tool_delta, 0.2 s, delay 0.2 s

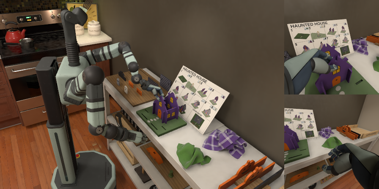R 9 804 852, 22 71 67, 95 0 -31, 34, tips 13 16 104, 18 62 105, 4 63 105, -10 64 103. L 137 788 1166, 36 71 -61, -87 3 -49, 1, tips 13 -35 105, 19 -49 105, 3 -48 104, -10 -55 102. Base. Camera 943, 2 54 84, 100 -3 0

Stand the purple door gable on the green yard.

R500500500500500500501t499501500i500500500m500501500r500501500 L500500500500500500510t500507500i500494500m500494500r500494500 B500500500
